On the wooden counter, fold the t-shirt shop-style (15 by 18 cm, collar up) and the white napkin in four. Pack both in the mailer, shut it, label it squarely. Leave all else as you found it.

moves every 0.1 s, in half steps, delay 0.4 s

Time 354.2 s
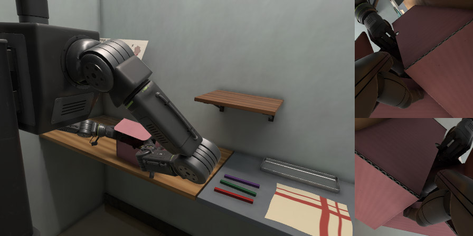C517 R489606483563513577423500563000t514534604i517545605m503545605r490543602l476541592e518567379 L448605513571513570430500571000t513466604i518454605m502457605r490458602l476459592e341568470

R507502494 L491502507t500501500i500498500m499498500r500498500l499498500
R507502494t502520491i500488495m501498500r500498499 L487500501t501501499i500497500m499498499r500498500l500498500
L484500491t501501499i500496500m499497499r500497500l500498500
L475500477t501507499i500492500m499491500r500491500l500487500
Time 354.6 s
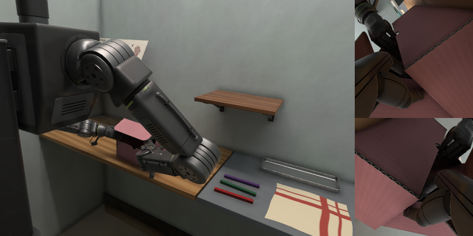C517 R489606483563513577423500563000t514534604i516545605m503545605r489543602l476541592e518567379 L448606513571513570430500571000t513467604i518454605m503457606r490458602l476458592e340568469

L467500465t500514500i500487500m500488500r499487501l503480499
L456502454500500500500t500517500i500484500m501483500r499485500l503478498
R501502498 L450500454t500518500i500482500m501484500r500485500l500482499
Rt502520491r501497499l501497499 L445500460t500517500i500482500m502482500r501483500l500485499
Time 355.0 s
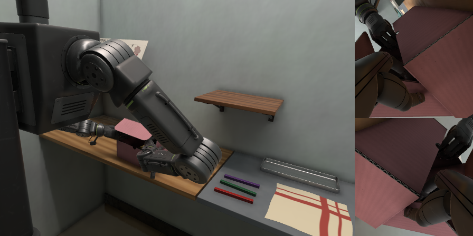C517 R490606482563513577423501563000t513534604i516545605m503545605r489544602l475542592e518566378 L446606514571514570430500571004t513470604i517451605m502454605r490455602l476455592e339567469

L438498472t500514500i500487500m501484500r501485500l499489498
L433496494r500488499
L432492513498500499500t500504500i500498500
L443486522494496500500l500498499
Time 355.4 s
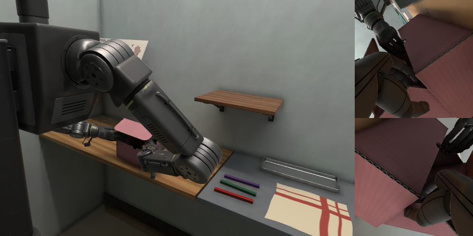C517 R490606482563513577423500563000t513534604i516545605m504545606r489544602l475542592e518566378 L440606508570514570430500571039t513487604i517433605m502436605r489438603l477431591e333567465

L458478524487490499500
L471468523478484500500
L478458523470478501500
Rt501520491i501488495m500497498r500498499l502498499 L479450524465474501500
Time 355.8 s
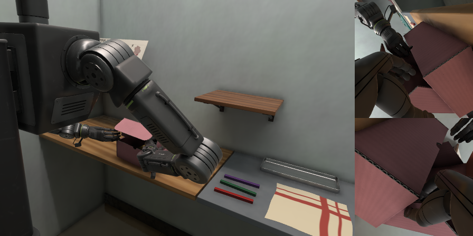C517 R490606482563513577423500563000t513534604i516545605m504545606r489544602l475542592e518566378 L431605506570514570430500571067t513500604i518421605m503421605r490422602l477422591e325563462

L479444524461472499500
L485440520460472499500
Ri500490496l502497499 L491438516460470499500
L501436509459470500500
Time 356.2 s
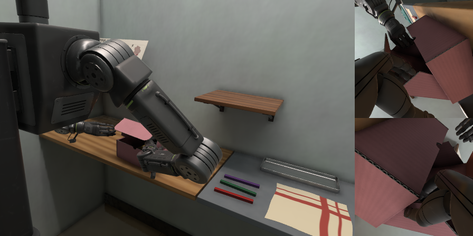C517 R490606482563513577423501563000t513534604i516545605m504545606r490544602l475542592e518566378 L425601510566521573425506566068t513501604i518420605m503421605r489421602l477422591e320559462

L510432502459470500500
L522428494459472500500e503498508
L533424488459472500500e517512511
L543424479459472500500e531528513
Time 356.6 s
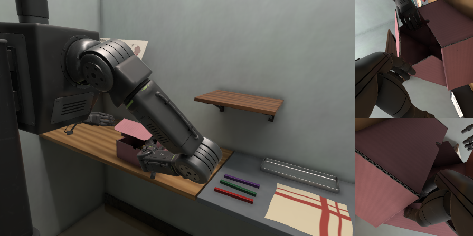C517 R490606482563513577423501563000t513534604i518545605m503545605r489544602l476542592e518566378 L422592514554537576416519551068t513501604i518421605m503421605r489421602l477422591e316553463

L549428475459470500500e546540519
L553440472460470499500e563552519
L555456471460470499500e579560519
L560474469459470500500e593568514
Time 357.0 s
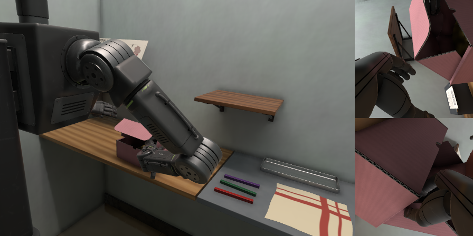C517 R490606482563513577423501563000t513534604i519544605m503545605r489544602l476542592e518566378 L424582514542553573409528532068t513501604i518421605m503421605r489421602l477422591e316552464

L566488464459470500500
L576498456457470500500
L588506448457470500500
L599510439459470500500
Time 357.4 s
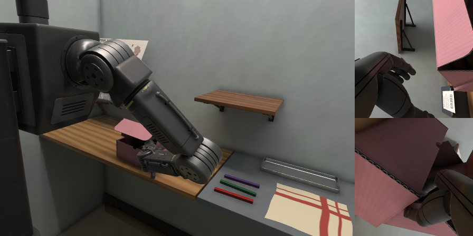C517 R490606482563513577423501563000t513534604i519544605m503545605r489544602l476542592e519566378 L431572510531569565406533510068t513501604i518421605m503421605r489421602l477422591e324559467

L604512435459472500500
L604512435461472499500
L603512434463476500500e621496526
L603510434463476500500e586414613
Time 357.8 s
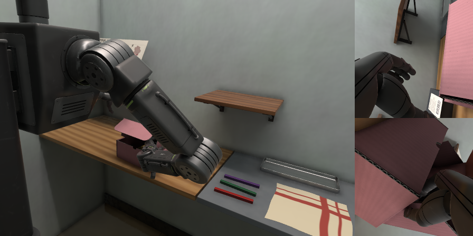C517 R490606482563513577423501563000t513534604i519544605m503545605r489544602l476542592e518566378 L442571503522583552406533487068t513501604i518421605m503421605r489421602l477422591e342570468

L597514438461474499500e572348663
L583518450461472501500e572332652
Rt502520491m500498500l502497498 L568522461462470502500e576358605
L554518468467474502500e570400557
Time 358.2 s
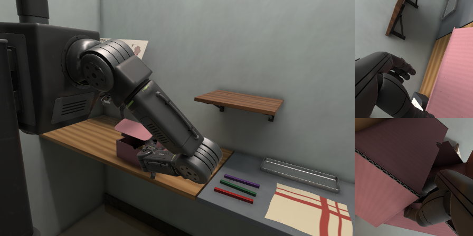C517 R490606482563513577423500563000t513534604i519544605m503545605r489544602l476542592e518566378 L458573493515592536410527467068t513501604i518421605m503421605r489421602l477422591e366577466

L543512474474480500500e555436529
L528506484481488499500e536464513
L515504491
hold
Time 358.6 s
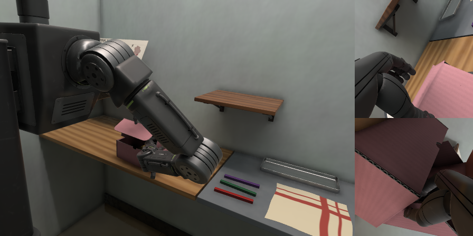C517 R490606482563513577423501563000t513534604i519544605m503545605r489544602l476542592e518566378 L472575483511598519415519450068t513501604i518421605m503421605r489421602l477422591e378556488

hold
hold
hold
L499506497e501496503
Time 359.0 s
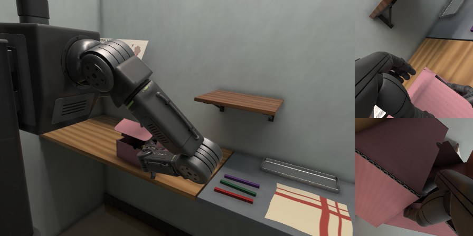C517 R490606482563514577423500563000t513534604i519544605m503545606r489544602l477542591e518566378 L478577480510599508420513441068t513501604i518421605m503421605r489421602l477422591e385548491

L500514496e503492503
L500522496499500502500e502490505
L500530496e503490503
L502532496e503492503
L502534496e503492503
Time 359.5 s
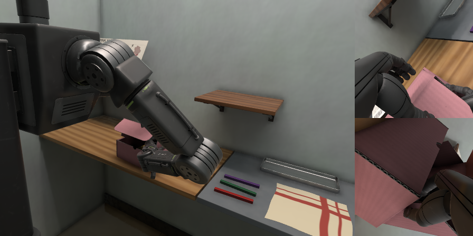C517 R490606482563514577423500563000t513534604i519544605m503545606r489544602l477542591e519566378 L478577480510599507420512441068t513501604i518421605m503421605r489421602l477422591e385548491

L502528496e505490504
L500522496e505488504
Ri498489495m500497498l502497499 L499514497e503490503
hold
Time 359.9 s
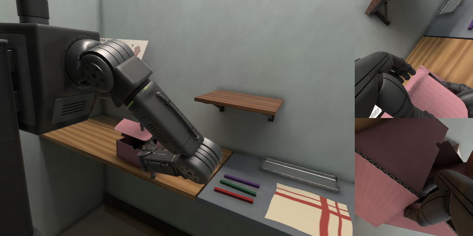C517 R490606482563514577423500563000t513534604i519544605m503545606r489544602l477542591e519566378 L479581479509599507420511441068t513501604i518421605m503421605r489421602l477422591e386546492

hold
hold
hold
hold
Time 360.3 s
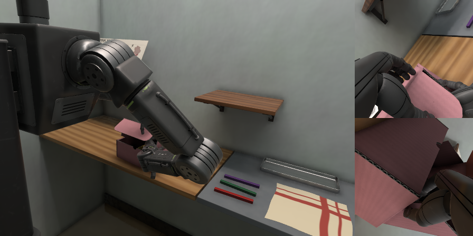C517 R490606482563514577423500563000t513534604i519544605m503545605r489544602l477542592e519566378 L479585479509599507420511441068t513501604i518421605m503421605r489421602l477422591e386545493

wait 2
Rt502517493i498491496m500498499
R501502498t500507498i499497499m500499500r500499500l501499500
R502502496t500499500i500501500m500501500r500501500l500501500
R502500494t500499500l500502500
R500500489t500499500i501502500m500502500r500502500l500502500
R495500481t500499499i501503500m500503500r500503500l500502500
R485500468t500496499i501506500m500506500r500506500l500504500
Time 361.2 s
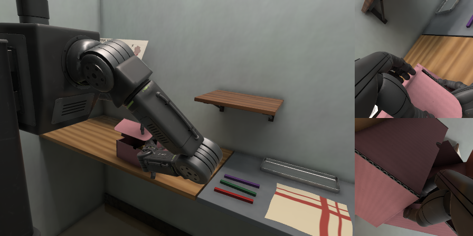C517 R490606482563514577423500563000t513533605i518544605m503545605r489544602l477542592e518566378 L479585479509599507420511441068t513501604i518421605m503421605r489421602l477422591e386544493

R475500455t500490500i500511500m500510500r500508500l501517500
R469500444t500486500i499515500m500514500r500512500l502523498
R469500438t500483500i499517500m500515500r501515500l501520499e504494469 L499502497
R480500433t500482500i499518500m500517500r501518500l500514500
